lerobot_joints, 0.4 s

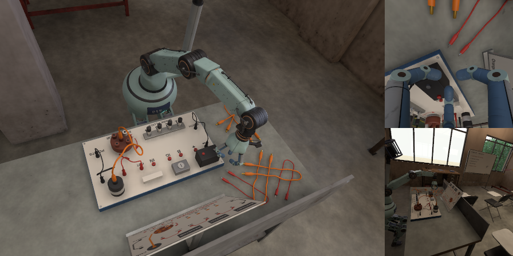R joints -13 39 46 -13 87 68, 605 89 114, -3 -18 -98, 59 -80 13, 29, tips 0 -23 133, 19 11 133, -20 11 132. Torso joints 128. Base. Camera 1019 -379 1047, -52 33 -79, 43 90 10
{"j1.pos": -12.9, "j2.pos": 38.9, "j3.pos": 46.0, "j4.pos": -12.7, "j5.pos": 87.4, "j6.pos": 67.6, "grip.pos": 21, "thumb_x.pos": 0.0, "thumb_y.pos": -23.0, "thumb_z.pos": 132.6, "index_x.pos": 19.4, "index_y.pos": 11.3, "index_z.pos": 132.5, "middle_x.pos": -19.6, "middle_y.pos": 11.4, "middle_z.pos": 132.3, "t1.pos": 128.3, "forward.pos": 0.0, "left.pos": 0.0, "turn_left.pos": 0.0}

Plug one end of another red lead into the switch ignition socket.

{"j1.pos": -9.8, "j2.pos": 44.2, "j3.pos": 39.6, "j4.pos": -7.4, "j5.pos": 86.1, "j6.pos": 95.0, "grip.pos": 21, "thumb_x.pos": 0.0, "thumb_y.pos": -22.9, "thumb_z.pos": 132.6, "index_x.pos": 19.9, "index_y.pos": 10.9, "index_z.pos": 132.4, "middle_x.pos": -19.2, "middle_y.pos": 11.0, "middle_z.pos": 132.6, "t1.pos": 128.2, "forward.pos": -0.1, "left.pos": -0.1, "turn_left.pos": 0.0}
